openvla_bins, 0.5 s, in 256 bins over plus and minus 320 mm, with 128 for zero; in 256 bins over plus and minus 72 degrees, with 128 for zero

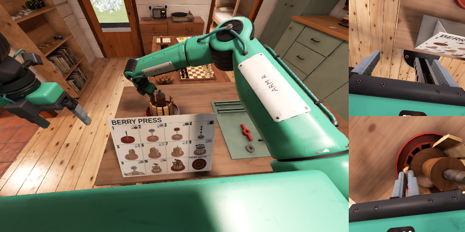R -133 -120 686, 18 35 92, 84 43 -33, 7. L -319 18 341, 0 62 79, 100 -7 5, 110. Base. Camera 616, 0 -62 -79

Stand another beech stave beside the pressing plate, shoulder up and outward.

128 128 128 128 128 128 50 128 128 128 128 128 128 255 128 128 128
